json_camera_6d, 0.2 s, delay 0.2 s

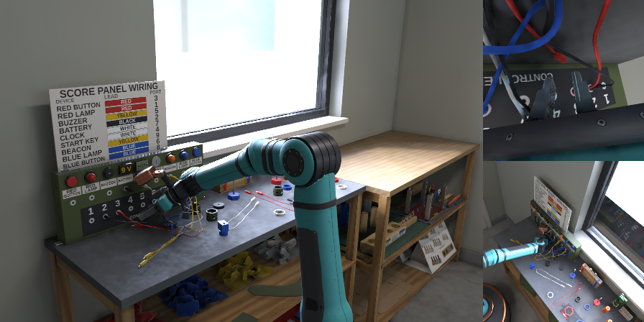R -346 190 1508, -83 53 19, -4 28 -96, 25. Camera 1508, 1 -96 -28
{"arm": {"position": [-0.346, 0.190, 1.508], "rotation": [0.563, 0.799, 0.211, -0.038, 0.279, -0.959], "gripper": 0.025}}

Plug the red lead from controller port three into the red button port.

{"arm": {"position": [-0.351, 0.198, 1.511], "rotation": [0.561, 0.800, 0.212, -0.038, 0.281, -0.959], "gripper": 0.025}}
